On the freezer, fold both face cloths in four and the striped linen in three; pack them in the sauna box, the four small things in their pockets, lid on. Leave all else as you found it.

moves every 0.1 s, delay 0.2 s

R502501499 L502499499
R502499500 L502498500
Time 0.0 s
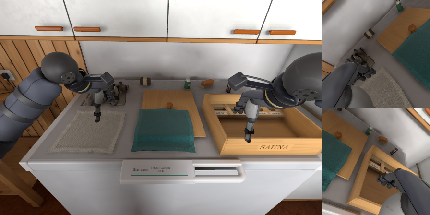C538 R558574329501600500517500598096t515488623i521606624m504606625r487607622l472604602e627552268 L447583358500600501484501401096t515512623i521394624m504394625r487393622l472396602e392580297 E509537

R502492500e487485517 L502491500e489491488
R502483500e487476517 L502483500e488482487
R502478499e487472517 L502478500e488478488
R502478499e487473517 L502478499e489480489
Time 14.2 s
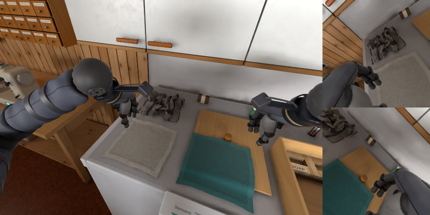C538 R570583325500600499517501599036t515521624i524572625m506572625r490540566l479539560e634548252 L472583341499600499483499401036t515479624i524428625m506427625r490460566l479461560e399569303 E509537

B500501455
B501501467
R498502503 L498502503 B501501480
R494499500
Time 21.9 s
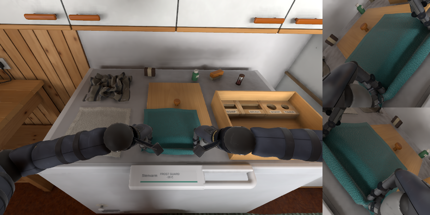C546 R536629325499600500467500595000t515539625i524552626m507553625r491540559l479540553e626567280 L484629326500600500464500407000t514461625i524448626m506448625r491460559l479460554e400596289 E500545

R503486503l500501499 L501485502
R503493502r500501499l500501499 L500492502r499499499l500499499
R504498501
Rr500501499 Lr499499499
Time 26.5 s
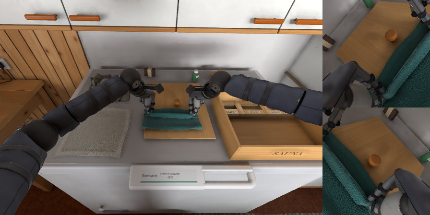C546 R537626367498598479470519593000t514538625i523552626m506553626r490543556l478542551e608563300 L485626369499598479462481409000t514461625i525448626m507448625r490457556l478459551e419585306 E500545

Rt500472500i501523498m500521500r500500503 Lt499528501i498477499m499478501
Rt500489499i500510499m500508500r500500502l500500502 Lt500511499i499490499m500490500r500501503l500500502
Rt500498500l500500502 Lt500502500r500500502l501501503
Rr500500502 Lr500500501
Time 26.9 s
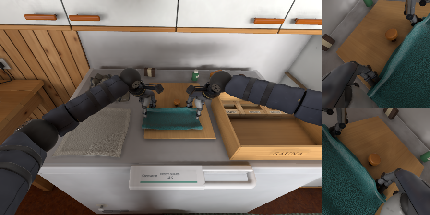C546 R537626367499598479470519593058t515510624i524582625m506583625r490540563l478540557e608563299 L484626369499598479462480410057t515490624i523418625m506417625r490460565l478460557e419585306 E500545

Rl500499501
Rt500501500r500500501l501499501
R501502499505500500500 L502502499505500500500
R502504499511500499500 L502503499510500500500
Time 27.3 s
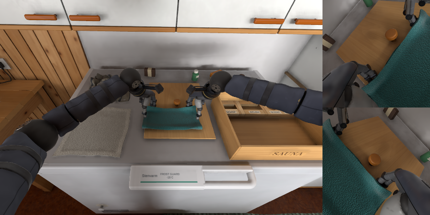C546 R537626367499598479470519593059t515510624i524584625m506584625r490540565l478539559e608563300 L484626369499598479462480410059t515490624i523416625m506416625r490460566l479461560e419585306 E500545

R502504501513500499500 L501504501513500500500e475506486
R501503506513499500500 L501503505513500499500
R501503517509500500500 L501503517508500499500
R502501529503500500500 L503501529503500500500
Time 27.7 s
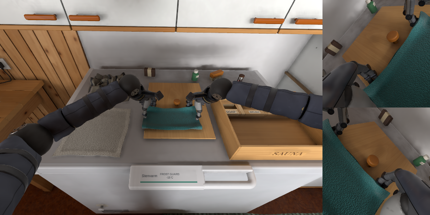C546 R537627368500600494470505595058t515510624i524584625m506584625r490540566l479539560e611563297 L484626370499600495462495408059t515490625i524416625m506416625r490460566l479461560e416587304 E500545

R503489532 L503488533
R503476528500499501500 L501476527
R501474513500494501500e485485512 L491474513
R500481497500488500500e493487506 L480481497501501500500
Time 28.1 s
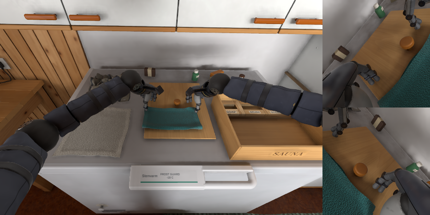C546 R538625378500600499470501595058t515510624i524584625m506584625r490540566l479539560e608564300 L485625380500600499462499407059t515490625i524416625m506416625r490460566l479461560e420585306 E500545

R499490488501484499500 L471490488501502500500
R498499485501482500500 L468498484500502500500
R499503486500482501500 L468503484499502500500
R502505488499482500500 L470504485499502500500
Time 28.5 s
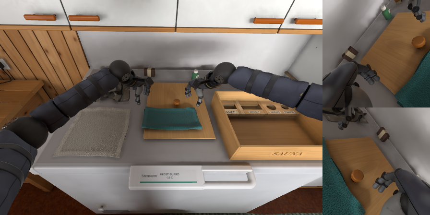C546 R537617380500600500455500589058t515510624i524584625m506584625r490540566l479539560e607560300 L476616382500600500461500408059t515490625i524416625m506416625r490460566l479461560e414582305 E500545

R502505488499482500500 L472503485500502500500e459498473
R501504488500482501500 L471503484500502500500
R500503488500482500500 L469503483500502500500
R499503488500482500500 L468503483499502500500
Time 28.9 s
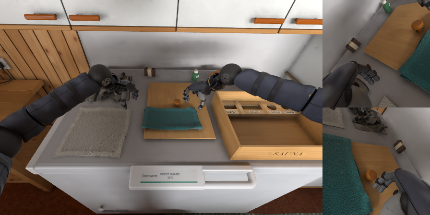C546 R537617374500600500432500574058t515510624i524584625m506584625r490540566l479539560e611562297 L463617375500600500458500409059t515490625i524416625m506416625r490460566l479461560e401582297 E500545

R498503489500481500500 L468503483499502500500
R500504491500482500500e489500509 L469503484500502500500
R501504492500482500500e488498510 L470503484500502500500
R501503492500482500500 L471503484499503500500
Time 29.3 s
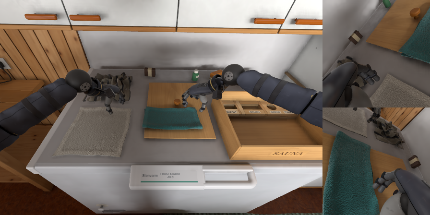C546 R536618369500600500413500549058t515510624i524584625m506584625r490540566l479539560e612565297 L446618367500600500455500411059t515490625i524416625m506416625r490460566l479461560e390581288 E500545

R500503492499482500500 L470503484
R500503493499482500500 L469503484500502500500
R500503493500482500500 L466503483500502500500
R500503493500484500500 L465502482500502500500
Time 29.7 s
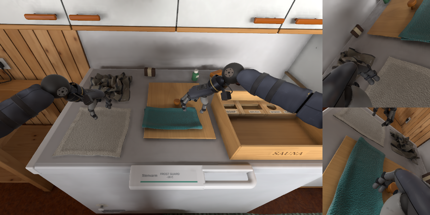C546 R535619365500600499403500523058t515510624i524584625m506584625r490540566l479539560e610567298 L432619360500600500452500412059t515490625i524416625m506416625r490460566l479461560e380578276 E500545

R500503493500490500500 L471503484
R500502495500496500500 L479502488
R502502498 L490501494
L499502498
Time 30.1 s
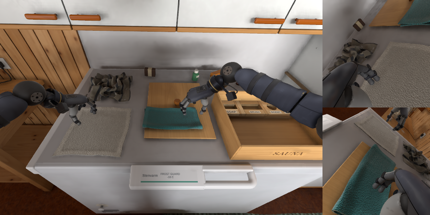C546 R535620362500600500400500505058t515510624i524584625m506584625r490540566l479539560e608569299 L419620354500600500450500413059t515490625i524416625m506416625r490460566l479461560e372574264 E500545

hold
R501502500
Rt500504500i500497500m500497500
R501505500500499500500t500505500i500495500m500495500
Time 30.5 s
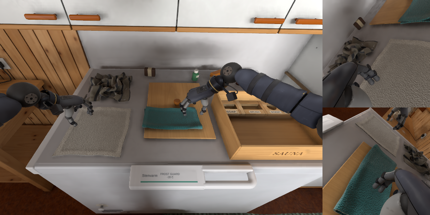C546 R535620362500600500400500504058t515510624i524584625m506584625r490540566l479539560e608569299 L415620352500600500450500413059t515490625i524416625m506416625r490460566l479461560e371572261 E500545

R502509500t500505500i500495500
R502511501500499500500t500504500i500495500m500495500
R502511501500499500500t500504500i500495500m500495500
R502512500500499501500t500504500
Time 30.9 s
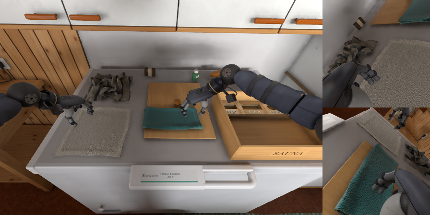C546 R535622362500600500400500503049t515515624i524579625m506579625r490540566l479539560e608570299 L416620353500600500450500413059t515490625i524416625m506416625r490460566l479461560e371572262 E500545

R502512500t500508499i500496499m500497499r500500499l500500499
R501511500t500501500i500499500m500499500r499500500l499500500
R501510500t500505500i500497500m500497500l500500499
R501507500t500498501i500501501m500501501r500500501l500500501
